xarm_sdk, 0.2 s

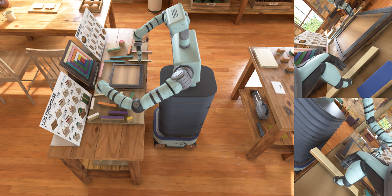R 359 -268 843, 0 0 -100, -1 100 0, 33, tips 13 17 104, 18 62 105, 4 63 105. L 582 105 843, 1 0 -100, -12 99 0, 34, tips 12 -16 104, 18 -62 105, 4 -63 106. Base. Camera 256 1052 2048, 2 -60 -80, -100 -3 -1
right.set_servo_cartesian([359.0, -268.4, 843.4, 179.7, -0.1, -179.5])
right.set_gripper_position(352)
right.move_thumb(13.0, 16.6, 104.2)
right.move_index(17.9, 62.3, 104.9)
right.move_middle(3.5, 62.7, 105.0)
left.set_servo_cartesian([582.4, 104.9, 843.2, 179.9, 0.3, -172.8])
left.set_gripper_position(362)
left.move_thumb(12.1, -15.8, 104.4)
left.move_index(18.0, -62.5, 105.3)
left.move_middle(3.6, -62.9, 105.8)
base.move(0.0, 0.0, 0.0)

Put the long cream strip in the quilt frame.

right.set_servo_cartesian([359.2, -268.2, 843.4, 179.8, -0.2, -179.5])
right.set_gripper_position(355)
right.move_thumb(13.1, 16.3, 104.2)
right.move_middle(3.5, 63.0, 105.2)
left.set_servo_cartesian([582.2, 104.6, 839.4, 179.9, 0.3, -172.8])
left.set_gripper_position(342)
left.move_thumb(12.6, -18.8, 104.5)
left.move_index(18.0, -60.0, 105.3)
left.move_middle(3.7, -59.9, 105.3)
base.move(0.2, 0.1, 0.0)
